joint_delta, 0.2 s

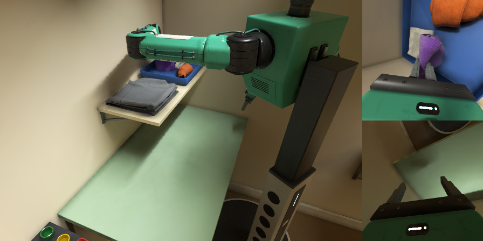R joints -13 35 -23 126 20 -82 17, 372 -240 195, 25 8 -96, -34 94 -1, 96. L joints 86 32 -92 72 102 -45 67, 796 112 475, 37 -54 -75, -40 64 -66, 15. Torso joints 937. Base. Camera -440 859 953, 67 -48 -56, -58 -82 2

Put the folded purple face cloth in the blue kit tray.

L487520506518501514492495 B500500500
